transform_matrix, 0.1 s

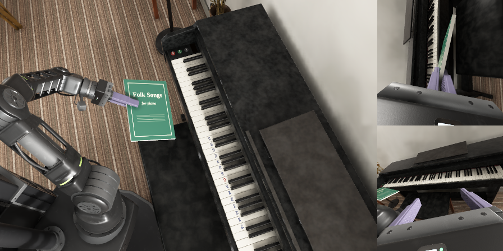R 347 -39 959, 32 80 -51, 91 -41 -8, 110. L -67 516 804, 81 34 -48, -44 -19 -88, 9. Camera 389 189 1762, -23 34 -91, 86 51 -3
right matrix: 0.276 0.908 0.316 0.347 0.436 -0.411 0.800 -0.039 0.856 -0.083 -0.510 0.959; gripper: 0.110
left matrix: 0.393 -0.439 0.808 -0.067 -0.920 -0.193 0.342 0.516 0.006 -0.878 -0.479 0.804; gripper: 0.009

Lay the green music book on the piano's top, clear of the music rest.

right matrix: 0.277 0.908 0.315 0.347 0.436 -0.410 0.801 -0.039 0.856 -0.084 -0.510 0.959
left matrix: 0.464 -0.379 0.801 -0.057 -0.886 -0.206 0.416 0.549 0.007 -0.902 -0.431 0.845; gripper: 0.000
